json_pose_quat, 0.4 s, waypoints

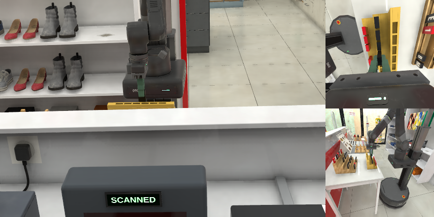R 438 -3 125, 0 1 -100, 100 2 0, 11. Base. Camera 2020 252 751, -91 -10 -40, -9 99 -5
{"arm": {"position": [0.438, -0.003, 0.125], "rotation": [0.003, -0.700, -0.714, -0.002], "gripper": 0.011}, "base": [0.000, 0.000, 0.000]}

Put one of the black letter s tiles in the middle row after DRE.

{"arm": {"position": [0.438, -0.003, 0.113], "rotation": [0.002, -0.700, -0.714, -0.003], "gripper": 0.007}}
